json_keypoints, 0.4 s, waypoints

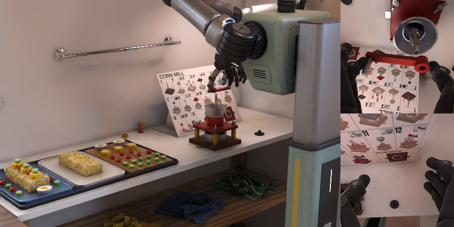R 577 -298 215, 25 0 -97, 0 -100 0, 91, tips 0 -55 145, 23 54 147, 0 54 147, -23 54 147. L 420 -56 248, 26 -8 -96, 1 100 -8, 98, tips 0 60 145, 23 -77 145, 0 -55 147, -23 -85 143. Base. Camera -1203 1620 748, 73 -63 -26, -65 -76 0
{"right": {"points": [547.1, -297.8, 331.4, 576.9, -241.9, 215.2, 576.9, -353.4, 215.1], "thumb": [0.0, -55.4, 144.9], "index": [23.0, 53.8, 146.6], "middle": [0.0, 53.8, 146.7], "ring": [-23.0, 53.6, 146.8]}, "left": {"points": [389.0, -46.5, 363.5, 420.3, 3.3, 243.4, 419.4, -114.6, 252.4], "thumb": [0.0, 60.5, 145.3], "index": [23.0, -77.3, 145.2], "middle": [0.0, -55.5, 146.9], "ring": [-23.0, -84.6, 142.8]}, "base": [0.0, 0.0, 0.000]}

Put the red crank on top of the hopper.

{"right": {"points": [547.2, -297.7, 331.5, 576.9, -241.6, 215.2, 577.0, -353.6, 215.2], "thumb": [0.0, -54.9, 144.9], "index": [23.0, 54.1, 146.6], "middle": [0.0, 54.9, 146.6], "ring": [-23.0, 54.0, 146.8]}, "left": {"points": [382.4, -50.4, 361.6, 413.3, -10.3, 241.1, 411.7, -113.4, 250.9], "thumb": [0.0, 42.7, 146.5], "middle": [0.0, -29.9, 146.0], "ring": [-23.0, -89.2, 139.6]}, "base": [-0.1, 0.0, 0.000]}
